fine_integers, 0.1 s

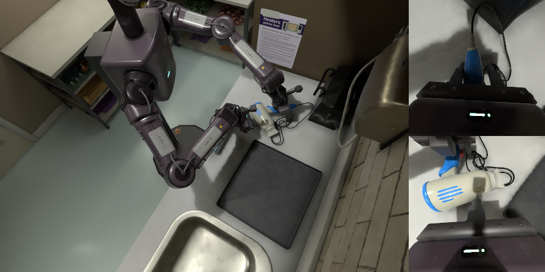R 514 -120 938, 62 16 -77, 26 -97 0, 0. L 670 -33 922, 42 8 -90, 19 -98 0, 52. Base. Camera 428 -661 1907, -15 44 -89, 99 8 -12
51423,-11972,93792,-28520,-3755,-10305,0,67041,-3266,92161,-30102,-2884,-6742,5184,0,0,0

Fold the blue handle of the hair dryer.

51438,-11958,93810,-28516,-3748,-10311,36,67108,-3297,92164,-30065,-3011,-6717,1181,4,2,2
